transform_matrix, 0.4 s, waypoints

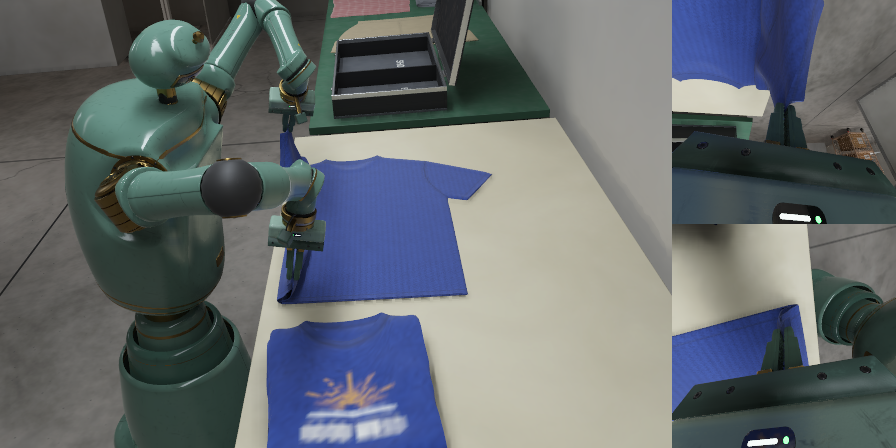R 367 -154 63, -20 -3 -98, -98 -9 20, 4. L 290 325 191, -28 44 -85, -96 -20 21, 3. Base. Camera 660 -1313 864, -14 85 -50, 99 11 -9
right matrix: 0.090 -0.976 -0.198 0.367 -0.996 -0.086 -0.028 -0.154 0.011 0.200 -0.980 0.063; gripper: 0.004
left matrix: 0.079 -0.955 -0.284 0.290 -0.877 -0.203 0.436 0.325 -0.475 0.215 -0.854 0.191; gripper: 0.003
base: 0.000 0.000 0.000

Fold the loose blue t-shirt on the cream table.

right matrix: 0.090 -0.976 -0.200 0.368 -0.996 -0.086 -0.028 -0.154 0.010 0.202 -0.979 0.063; gripper: 0.002
left matrix: 0.080 -0.952 -0.295 0.279 -0.865 -0.213 0.454 0.323 -0.495 0.219 -0.841 0.190; gripper: 0.002
